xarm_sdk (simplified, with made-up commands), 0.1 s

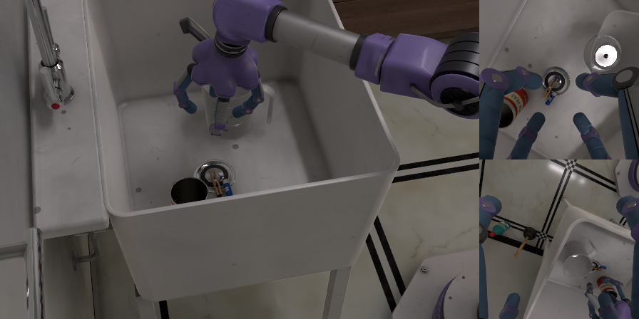R 709 -203 393, 0 0 -100, -20 98 0, 195, tips 0 -110 179, 109 0 179, 0 109 179, -109 0 179. L 731 123 184, 18 0 -98, 40 -91 7, 70, tips 0 45 179, 45 0 179, 0 -45 179, -45 0 179. Camera 329 986 1233, 23 -57 -79, -92 -38 1
right.set_servo_cartesian([708.6, -203.4, 393.3, 180.0, 0.1, -168.4])
right.set_gripper_position(850)
right.move_thumb(0.0, -109.6, 178.9)
right.move_index(109.4, 0.0, 179.0)
right.move_middle(0.0, 109.4, 179.0)
right.move_ring(-109.4, 0.0, 179.0)
left.set_servo_cartesian([730.8, 122.6, 184.3, 175.8, -9.7, 24.5])
left.set_gripper_position(304)
left.move_thumb(0.0, 44.9, 178.8)
left.move_index(44.8, 0.0, 178.9)
left.move_middle(-0.1, -44.7, 179.1)
left.move_ring(-44.8, -0.3, 178.8)

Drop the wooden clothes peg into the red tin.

right.set_servo_cartesian([708.6, -203.5, 393.2, 180.0, 0.0, -168.4])
left.set_servo_cartesian([737.6, 136.0, 169.2, 172.2, -12.3, 33.2])
left.set_gripper_position(305)
left.move_thumb(0.0, 45.0, 178.8)
left.move_index(44.9, 0.0, 178.8)
left.move_middle(-0.1, -44.8, 179.1)
left.move_ring(-44.3, -0.3, 178.7)
